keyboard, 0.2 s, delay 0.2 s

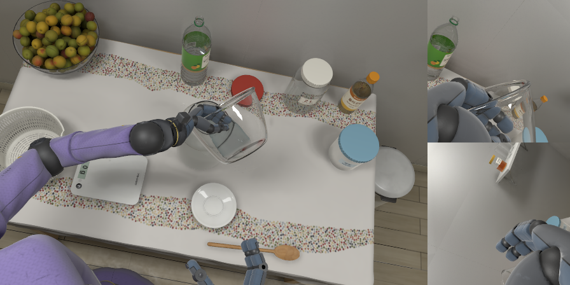R 79 626 58, -32 -8 94, 89 31 33, 83, tips 17 -11 104, 26 92 107, 7 92 107. L 114 870 383, 95 28 -15, -2 -41 -91, 2, tips 17 -37 103, 26 -54 107, 7 -54 107. Camera 2046, 10 93 36, 99 -10 0

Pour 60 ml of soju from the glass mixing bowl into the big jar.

L> w2 k2 x2
